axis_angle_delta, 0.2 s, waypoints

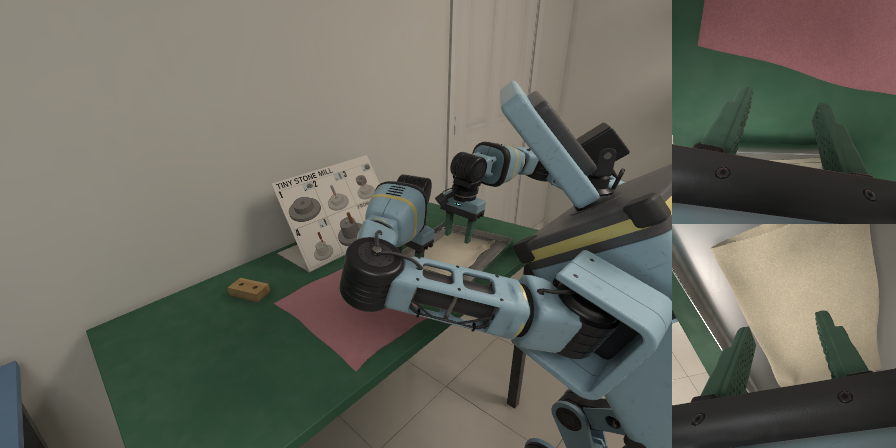R 493 -39 901, 11 0 -99, 99 3 11, 53. L 488 195 901, 10 1 -99, 99 2 10, 53. Base. Camera -63 836 1395, 73 -56 -40, -64 -76 -9

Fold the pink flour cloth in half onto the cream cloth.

right position: 1.0 4.6 0.8; rotation: -0.04 0.96 -0.29 5.9
left position: 1.7 6.1 0.8; rotation: -0.05 0.95 -0.32 6.1; gripper: 5.6
base: 0.0 0.0 0.0
